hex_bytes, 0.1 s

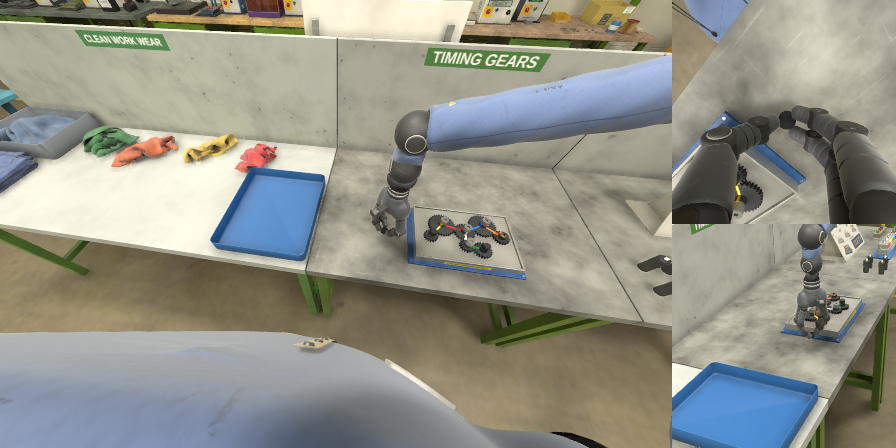R 170 635 437, 0 100 0, -55 0 83, 13, tips 0 -17 177, 15 19 178, -15 17 178. Base. Camera 716, 0 81 58, 100 0 0

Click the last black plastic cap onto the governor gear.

6E37327D67F68037E4FFF800800800800800800800800800800800800
